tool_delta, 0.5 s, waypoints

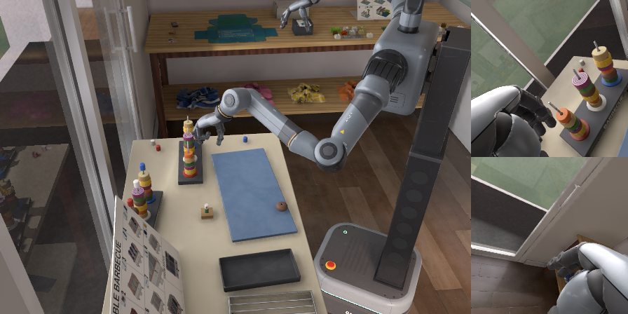R 254 728 1924, 0 100 0, -89 0 46, 96, tips 17 -13 122, 29 106 123, 6 107 125, -18 107 121. L -100 921 1340, 0 100 0, 95 0 -31, 46, tips 17 -15 123, 26 -78 125, 6 -78 125, -13 -40 67. Base. Camera 1121, -1 60 80, 100 1 0

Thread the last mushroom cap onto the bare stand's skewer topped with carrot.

R500500500500500500500 L450678560499500538500t500500500i500499500m500500499r500500500 B500500500
